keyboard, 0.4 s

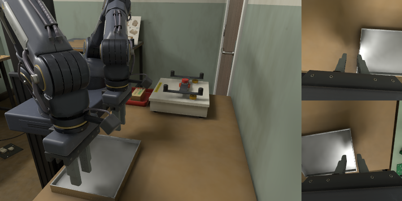R -146 333 341, 0 100 1, -29 1 -96, 28. L -94 345 564, -1 100 1, -25 1 -97, 28. Base. Camera 1254, 0 43 90, 100 -1 0

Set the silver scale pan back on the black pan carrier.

R> a3 f15 s6 q3 L> a6 f4 s18 q1
